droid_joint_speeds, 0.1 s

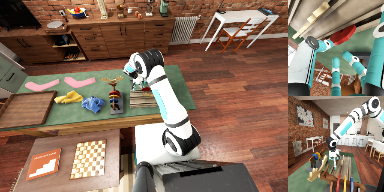R joints -24 51 87 -31 60 47, 624 116 123, -3 -50 -86, 100 -5 -1, 31, tips 0 -23 147, 112 -36 130, 13 19 146, -14 19 146, -112 -36 129. Torso joints 763. Camera 41 181 896, 51 -6 -86, -11 -99 0

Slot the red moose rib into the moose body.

[0.00, 0.16, -0.06, -0.03, -0.09, 0.06, 0.85, 0.000, 0.010, 0.000, 0.000, 0.000, 0.000, -0.010, -0.010, 0.000, 0.010, -0.020, 0.000, 0.000, 0.000, 0.000, 0.001]
